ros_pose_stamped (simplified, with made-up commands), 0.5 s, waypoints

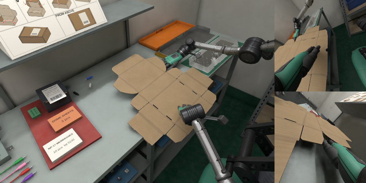R 618 -257 767, 15 24 -96, 48 83 28, 30, tips 55 103 75, 27 143 97, 5 154 102, -18 145 98, -40 123 85. L 350 75 807, 0 1 -100, -33 94 1, 30, tips 55 -104 74, 27 -143 96, 4 -153 102, -18 -145 97, -39 -122 87. Base. Camera 242 602 1470, 43 -61 -67, -83 -55 -3
right_pose: {position: {x: 0.6178, y: -0.2572, z: 0.7673}, orientation: {x: 0.259, y: 0.955, z: 0.138, w: 0.038}}
right_gripper: {position: 0.0299}
right_thumb: {thumb_x: 0.0552, thumb_y: 0.1035, thumb_z: 0.0747}
right_index: {index_x: 0.0266, index_y: 0.1431, index_z: 0.0970}
right_middle: {middle_x: 0.0046, middle_y: 0.1535, middle_z: 0.1018}
right_ring: {ring_x: -0.0176, ring_y: 0.1449, ring_z: 0.0975}
right_little: {little_x: -0.0403, little_y: 0.1232, little_z: 0.0848}
left_pose: {position: {x: 0.3502, y: 0.0748, z: 0.8072}, orientation: {x: 0.169, y: -0.986, z: -0.003, w: 0.001}}
left_gripper: {position: 0.0295}
left_thumb: {thumb_x: 0.0552, thumb_y: -0.1038, thumb_z: 0.0743}
left_index: {index_x: 0.0272, index_y: -0.1433, index_z: 0.0964}
left_middle: {middle_x: 0.0043, middle_y: -0.1534, middle_z: 0.1023}
left_ring: {ring_x: -0.0179, ring_y: -0.1449, ring_z: 0.0973}
left_little: {little_x: -0.0394, little_y: -0.1217, little_z: 0.0869}
base: {forward: 0.0000, left: 0.0000, turn_left: 0.000}

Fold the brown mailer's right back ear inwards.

right_pose: {position: {x: 0.6188, y: -0.2582, z: 0.7674}, orientation: {x: 0.261, y: 0.955, z: 0.139, w: 0.039}}
right_gripper: {position: 0.0295}
right_thumb: {thumb_x: 0.0553, thumb_y: 0.1034, thumb_z: 0.0748}
right_index: {index_x: 0.0263, index_y: 0.1434, index_z: 0.0967}
right_middle: {middle_x: 0.0046, middle_y: 0.1531, middle_z: 0.1023}
right_ring: {ring_x: -0.0177, ring_y: 0.1450, ring_z: 0.0974}
right_little: {little_x: -0.0404, little_y: 0.1239, little_z: 0.0848}
left_pose: {position: {x: 0.3861, y: 0.0026, z: 0.8272}, orientation: {x: 0.332, y: -0.943, z: -0.011, w: 0.006}}
left_gripper: {position: 0.0297}
left_thumb: {thumb_x: 0.0552, thumb_y: -0.1038, thumb_z: 0.0744}
left_index: {index_x: 0.0265, index_y: -0.1435, index_z: 0.0963}
left_middle: {middle_x: 0.0044, middle_y: -0.1538, middle_z: 0.1015}
left_ring: {ring_x: -0.0179, ring_y: -0.1452, ring_z: 0.0965}
left_little: {little_x: -0.0396, little_y: -0.1233, little_z: 0.0845}
base: {forward: 0.0001, left: -0.0001, turn_left: 0.000}
